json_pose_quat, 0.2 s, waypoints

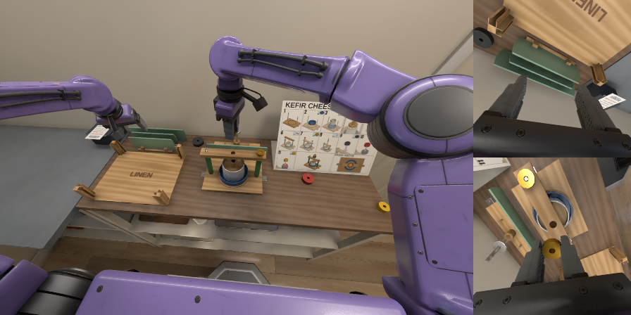R 510 51 260, 0 0 -100, -95 30 0, 27. L 553 432 210, 40 14 -91, -35 94 0, 74. Base. Camera 126 6 604, 63 5 -78, 8 -100 0
{"right": {"position": [0.510, 0.051, 0.260], "rotation": [0.001, 0.591, -0.807, 0.001], "gripper": 0.027}, "left": {"position": [0.553, 0.432, 0.210], "rotation": [0.213, -0.173, 0.961, 0.037], "gripper": 0.074}, "base": [0.000, 0.000, 0.000]}

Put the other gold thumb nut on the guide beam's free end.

{"right": {"position": [0.510, 0.112, 0.265], "rotation": [0.001, 0.664, -0.748, 0.001], "gripper": 0.018}}
